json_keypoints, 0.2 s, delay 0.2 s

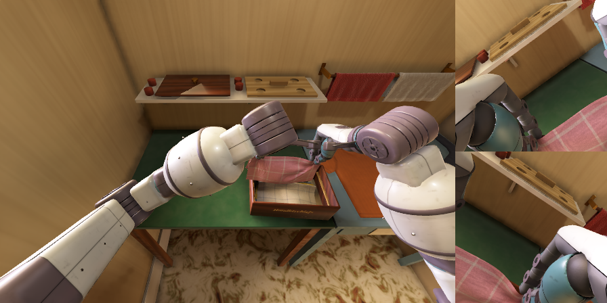R 567 -290 264, 9 -1 -100, 99 -6 9, 0, tips 20 49 153, 31 61 154, 6 61 155. L 582 -106 265, 9 0 -100, -99 6 -9, 0, tips 20 -55 151, 31 -68 155, 6 -66 154. Base. Head 0 46. Camera 187 0 682, 70 0 -72, 0 -100 0
{"right": {"points": [556.3, -289.3, 383.6, 557.4, -289.5, 263.2, 577.3, -290.6, 265.1], "thumb": [19.9, 49.4, 153.4], "index": [31.2, 61.4, 154.0], "middle": [5.6, 60.8, 154.9]}, "left": {"points": [571.0, -106.8, 384.2, 572.3, -105.6, 263.8, 592.2, -106.9, 265.7], "thumb": [19.7, -55.0, 150.9], "index": [31.4, -67.6, 154.8], "middle": [5.6, -66.3, 153.7]}, "base": [0.0, 0.0, 0.000], "head": [-0.002, 0.798]}

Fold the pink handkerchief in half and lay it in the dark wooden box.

{"right": {"points": [542.4, -337.5, 376.7, 543.5, -337.7, 256.3, 563.4, -338.8, 258.2], "thumb": [24.0, 76.6, 142.4], "index": [28.9, 46.1, 146.9], "middle": [6.7, 51.5, 150.0]}, "left": {"points": [557.7, -153.1, 377.8, 559.0, -153.0, 257.4, 578.9, -154.2, 259.2], "thumb": [24.4, -72.1, 143.2], "index": [29.3, -51.5, 147.7], "middle": [6.8, -59.1, 150.5]}}
